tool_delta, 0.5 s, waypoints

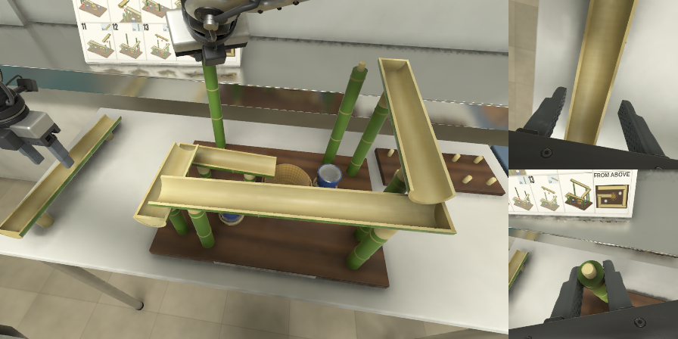R -87 225 454, -21 69 69, 96 0 29, 25. L -447 416 359, 0 100 0, 99 0 -15, 64. Base. Head 8 52. Camera 512, 0 78 62, 100 0 0

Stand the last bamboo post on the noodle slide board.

R500503500500499500476 L500500500 E499500
